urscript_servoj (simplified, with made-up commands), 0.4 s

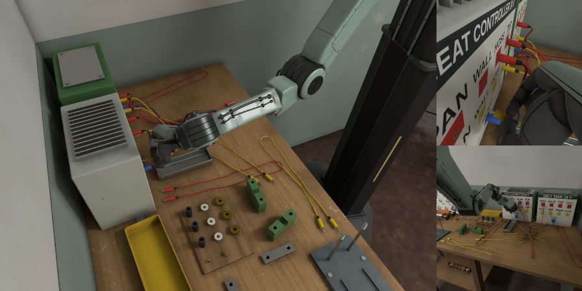R joints -29 35 61 -43 -87 115, 745 189 99, 41 7 -91, 18 -98 0, 0, tips 23 44 129, 25 67 131, 8 54 76, -14 52 67. Torso joints 739. Base. Camera 647 813 827, -10 -66 -74, -99 15 -1
servoj([-0.4995, 0.6043, 1.0727, -0.7450, -1.5189, 2.0119])
rq_move(255)
set_thumb([0.023, 0.044, 0.129])
set_index([0.025, 0.067, 0.131])
set_middle([0.008, 0.054, 0.076])
set_ring([-0.014, 0.052, 0.067])
set_torso([0.739])
set_base([0.000, 0.000, 0.0000])

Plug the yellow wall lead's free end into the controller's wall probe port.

servoj([-0.5000, 0.6098, 1.1757, -0.7454, -1.5989, 1.9385])
set_thumb([0.025, 0.052, 0.125])
set_index([0.026, 0.058, 0.126])
set_torso([0.700])
set_base([0.000, 0.000, -0.0004])
